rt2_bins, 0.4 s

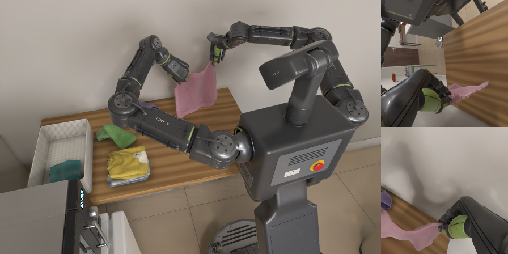R 559 52 1201, 9 20 -98, 100 0 9, 0, tips 14 39 126, 21 52 126, 3 49 125, -12 47 121, -27 48 109. L 508 223 1172, 53 -22 -82, 69 67 27, 0, tips 16 -39 125, 23 -52 126, 5 -49 126, -12 -47 122, -28 -49 109. Base. Camera -444 442 1863, 68 -19 -71, -29 -95 -3

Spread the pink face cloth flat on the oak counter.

0 114 135 119 119 122 160 255 128 128 128 128 128 128 128 128 128 128 128 128 128 128 128 135 156 132 152 142 96 255 128 128 128 128 128 128 128 128 128 128 128 128 128 128 128 128 128 128
